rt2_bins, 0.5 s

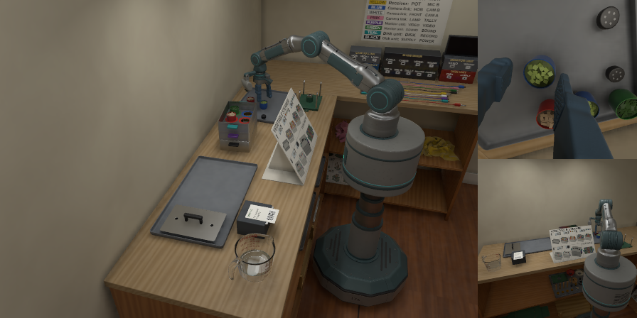R 685 -317 70, 0 0 -100, 64 77 0, 58. Base. Camera 160 1692 1116, 26 -78 -58, -96 -29 -3

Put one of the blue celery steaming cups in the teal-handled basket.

0 128 128 99 128 129 129 90 128 128 128
